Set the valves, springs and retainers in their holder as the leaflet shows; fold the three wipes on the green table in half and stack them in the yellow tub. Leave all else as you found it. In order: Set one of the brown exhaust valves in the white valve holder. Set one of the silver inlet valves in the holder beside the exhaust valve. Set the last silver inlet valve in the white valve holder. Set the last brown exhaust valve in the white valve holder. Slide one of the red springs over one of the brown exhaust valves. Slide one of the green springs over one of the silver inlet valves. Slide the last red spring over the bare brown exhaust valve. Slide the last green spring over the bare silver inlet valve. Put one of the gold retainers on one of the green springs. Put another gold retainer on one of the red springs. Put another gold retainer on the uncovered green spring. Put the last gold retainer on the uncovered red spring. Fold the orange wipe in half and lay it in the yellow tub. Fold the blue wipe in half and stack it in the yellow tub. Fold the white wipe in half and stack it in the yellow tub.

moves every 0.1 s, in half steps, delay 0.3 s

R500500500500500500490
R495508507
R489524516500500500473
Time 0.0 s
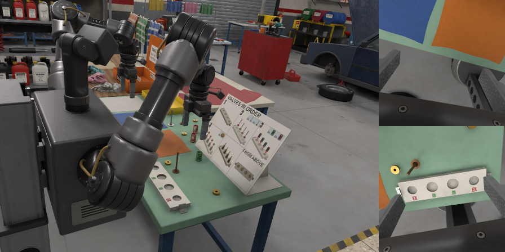C525 R512624500500600500553500415110e500533434 L434625586500600500553500415110e375545564

R481542528
R475554539 L500500500
R477546533e507532539
R487524517e520524519
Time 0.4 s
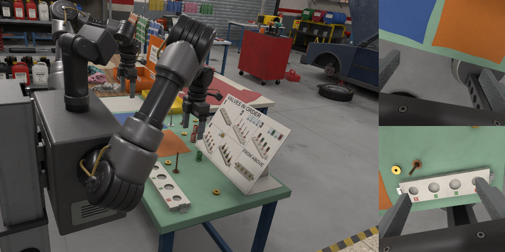C525 R510627502500600500553500415083e500534436 L434625586500600500553500415110e375545564

Re531518504
Re535518500
R497510505500500500482e528524509
R486534525e512534530
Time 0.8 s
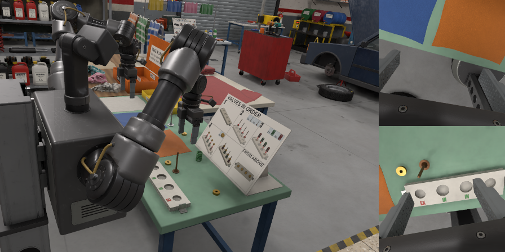C525 R506635507500600500553500415083e502540443 L433625586500600500553500415110e375545564

R475554539500500500468
R471560542
R474550535500500500487e494542546
R482536526e498534533
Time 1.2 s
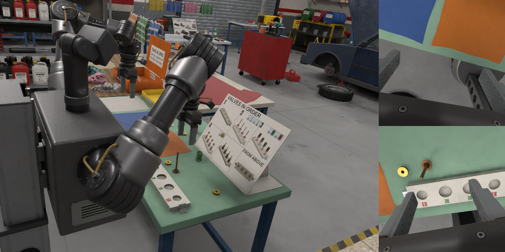C525 R505639510500600500553500415065e507545445 L434624585500600500553500415110e375545564

R489522516e502526522
R495510507e504514509
hold
hold
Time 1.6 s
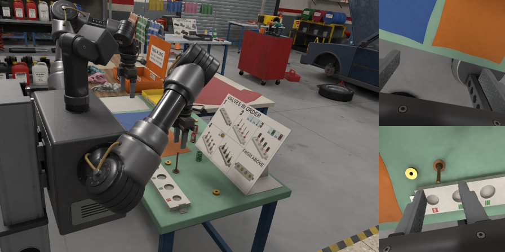C525 R500649517500600500553500415045e506554455 L434625586500600500553500415110e375545564

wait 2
R502514500500500500497
R500528500500500500492
R498544500
R498552500500500500495
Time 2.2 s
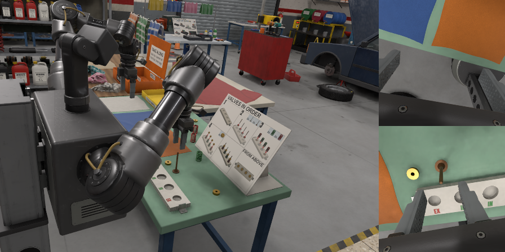C525 R499649517500600500553500415045e506555456 L434625586500600500553500415110e375545564

R498554498
R500548500
R500538500
R500526500
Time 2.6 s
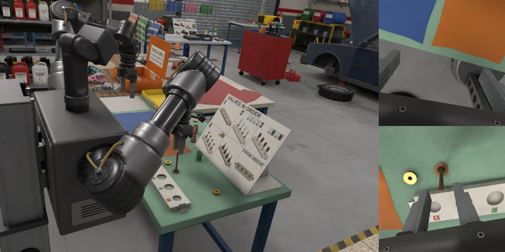C525 R499657517500600500553500415032e508560459 L434625586500600500553500415110e375545564

hold
R500504500500500500497
R500500500502500498497
hold
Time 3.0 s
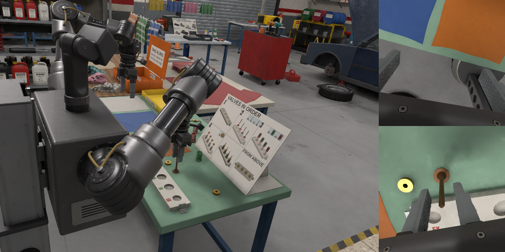C525 R499666518500600500553500415032e509565461 L434625586500600500553500415110e375545564

R500498500500500500500
hold
hold
hold
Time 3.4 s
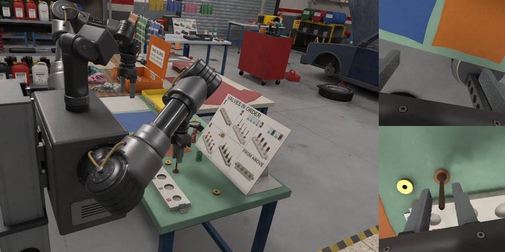C525 R499666518501600500553500415029e509565461 L434625586500600500553500415110e375545564

R500500498500500500471
hold
hold
hold
hold
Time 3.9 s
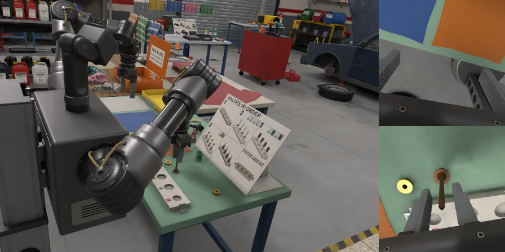C525 R499666517500600500553500415029e509565461 L434625586500600500553500415110e375545564

hold
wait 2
R500480500
R500460498
R500446488
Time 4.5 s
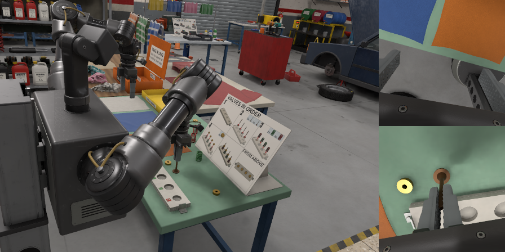C525 R499666517500600500553500415006e509565461 L434625586500600500553500415110e375545564

R501444473
R505462450
R506482430
R507496417
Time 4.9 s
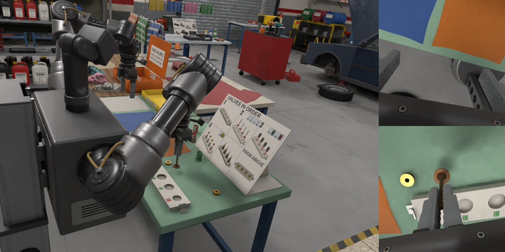C525 R499658516500600500553500415006e509561459 L433625586500600500553500415110e375545564

R507498413
R504498412
R504498412
R506498411
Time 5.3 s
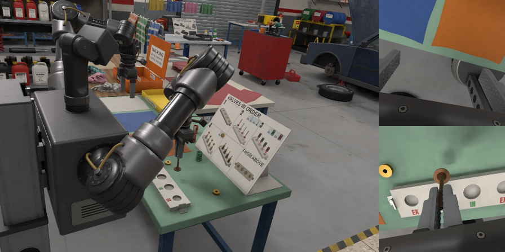C525 R500654502500600500553500415006e515554448 L434625586500600500553500415110e375545564

R507500415
R506500420
R505500428
R504498446e512488463
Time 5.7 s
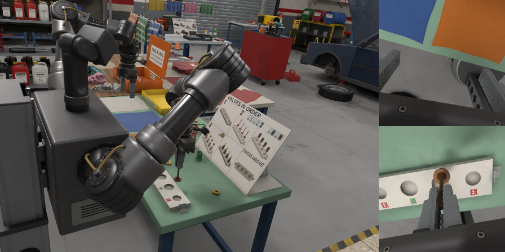C525 R502654483500600500553500415006e523549436 L434625586500600500553500415110e375545564

R503498463e506490475
R500500480
hold
R500500500
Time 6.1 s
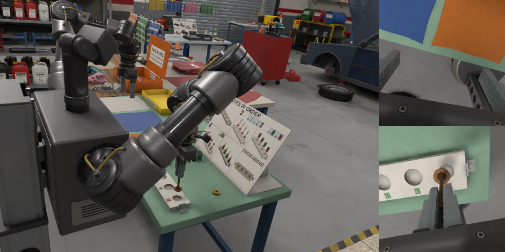C525 R503654470500600500553500415006e527547426 L434624585500600500553500415110e375545564

hold
hold
R500502500
R500506500
R500510500
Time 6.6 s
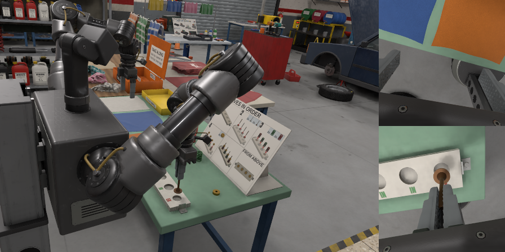C525 R503654469500600500553500415006e528547424 L434625586500600500553500415110e375545564

R500512500
R500512500
R500512500
R500512500
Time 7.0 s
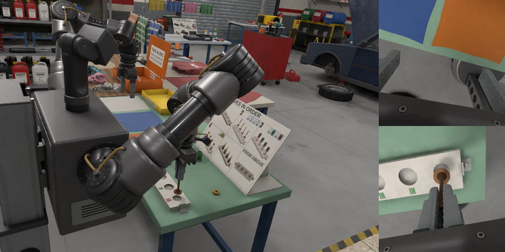C525 R503656469500600500553500415006e528547425 L434625586500600500553500415110e375545564

R500512500
R500512500
R500510500
R500510498
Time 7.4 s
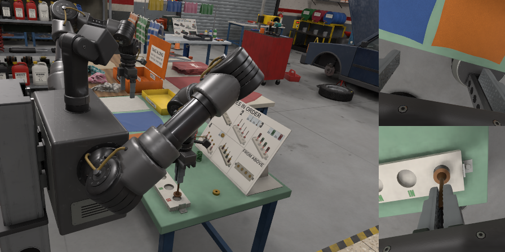C525 R503658469500600500553500415006e529549427 L434625586500600500553500415110e375545564

R500508498
R500506500
R500506500
R500506500
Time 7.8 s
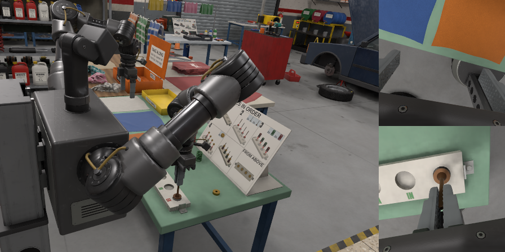C525 R503661469500600500553500415006e530551428 L434625586500600500553500415110e375545564

R500506500
R500506500
R500506500
R500504500
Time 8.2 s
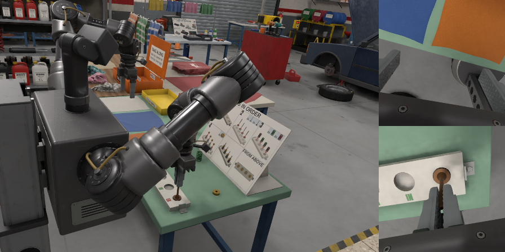C525 R503662469500600500553500415006e530552429 L434625586500600500553500415110e375545564

R500504500
hold
R500502500
R500502500
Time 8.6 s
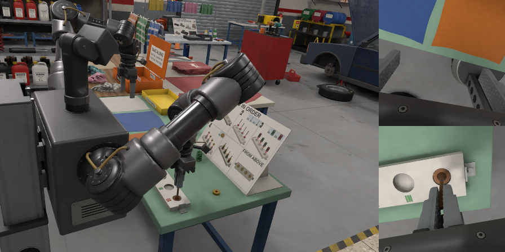C525 R503663469500600500553500415006e531553430 L434625586500600500553500415110e375545564

hold
R500502500
hold
R500502498
